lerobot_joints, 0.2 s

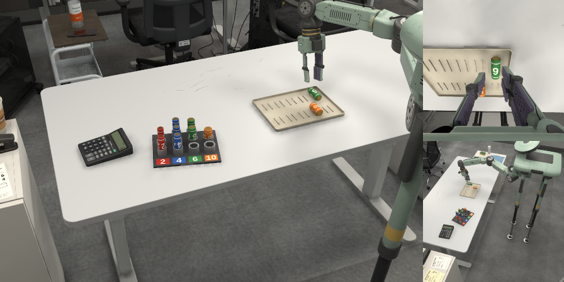R joints 33 97 -97 63 108 -102 -151, 803 -19 81, -29 1 -96, 1 -100 -1, 33. Torso joints 610. Base. Camera -512 848 956, 75 -27 -61, -35 -94 -1
{"j1.pos": 33.3, "j2.pos": 97.0, "j3.pos": -96.8, "j4.pos": 63.4, "j5.pos": 108.3, "j6.pos": -101.7, "j7.pos": -150.5, "grip.pos": 28, "t1.pos": 609.6, "forward.pos": 0.0, "left.pos": 0.0, "turn_left.pos": 0.0}

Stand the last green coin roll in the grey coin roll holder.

{"j1.pos": 33.4, "j2.pos": 96.4, "j3.pos": -97.1, "j4.pos": 63.0, "j5.pos": 107.2, "j6.pos": -101.2, "j7.pos": -151.1, "grip.pos": 28, "t1.pos": 609.7, "forward.pos": -0.1, "left.pos": 0.2, "turn_left.pos": 0.0}
